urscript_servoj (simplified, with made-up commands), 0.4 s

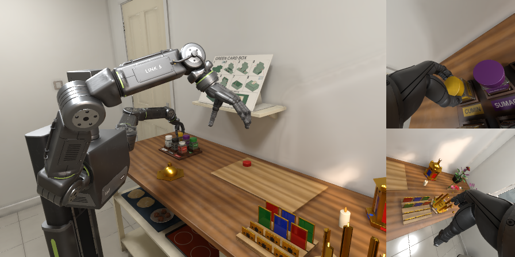R joints 151 15 -130 65 126 -73 36, 568 -108 1299, 0 0 -100, 100 0 0, 81, tips 13 -10 103, 18 89 104, 3 90 105, -11 90 102, -24 88 86. L joints 72 116 -88 60 95 -47 14, 155 839 951, -2 -1 -100, -40 -92 2, 41, tips 13 -12 104, 20 -65 105, 5 -65 105, -8 -33 52, -17 -34 47. Torso joints 671. Base. Camera 619 -786 1491, -21 93 -29, 98 20 -5
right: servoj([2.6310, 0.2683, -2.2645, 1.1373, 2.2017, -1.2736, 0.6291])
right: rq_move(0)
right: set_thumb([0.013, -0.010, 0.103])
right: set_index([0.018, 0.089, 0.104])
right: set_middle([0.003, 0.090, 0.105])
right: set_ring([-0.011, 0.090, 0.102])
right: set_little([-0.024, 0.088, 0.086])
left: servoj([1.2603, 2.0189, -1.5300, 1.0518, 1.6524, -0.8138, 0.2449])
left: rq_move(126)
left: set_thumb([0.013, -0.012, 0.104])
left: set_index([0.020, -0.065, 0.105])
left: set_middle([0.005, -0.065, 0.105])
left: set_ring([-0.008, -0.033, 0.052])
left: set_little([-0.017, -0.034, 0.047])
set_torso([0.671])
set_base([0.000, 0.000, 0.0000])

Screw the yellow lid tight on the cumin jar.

left: servoj([1.5800, 1.8824, -1.5696, 0.6328, 1.9936, -1.0899, -0.7974])
left: rq_move(172)
left: set_thumb([0.013, -0.024, 0.103])
left: set_index([0.020, -0.059, 0.105])
left: set_middle([0.005, -0.058, 0.104])
left: set_ring([-0.008, -0.033, 0.049])
left: set_little([-0.017, -0.034, 0.044])
set_base([0.000, 0.000, 0.0004])
